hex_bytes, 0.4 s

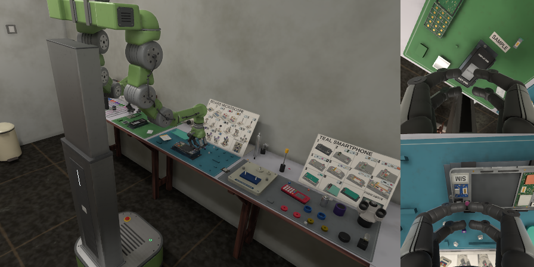R 36 775 1342, 2 100 2, -77 0 64, 3, tips 18 -9 131, 18 9 131, -18 10 131, -18 -10 131. L -426 707 1705, 0 100 0, 100 0 -6, 19, tips 19 17 131, 18 -17 131, -18 -17 131, -18 17 131. Base. Camera 807, 3 45 89, 100 -7 0

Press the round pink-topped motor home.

80F802884800800800FFF8008247F38007DD8008007DD800800823800800800800800800800DB1800800800800800800800800800800800800800800800
